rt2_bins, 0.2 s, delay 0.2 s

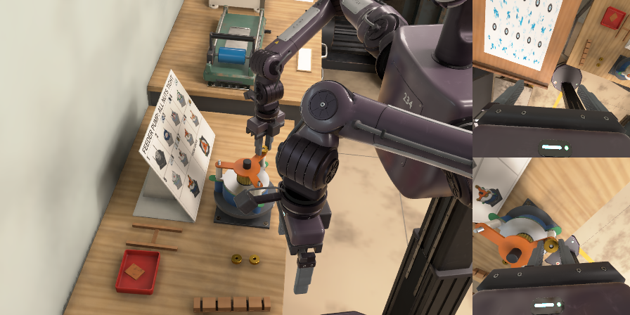R 314 -384 183, 0 1 -100, -85 -53 -1, 29. L 415 297 541, 0 0 -100, 0 -100 0, 110. Base. Camera 611 836 1245, -13 -74 -66, -99 14 4

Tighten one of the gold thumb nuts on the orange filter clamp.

0 128 128 128 129 127 44 254 128 128 128 128 128 128 0 128 128 128
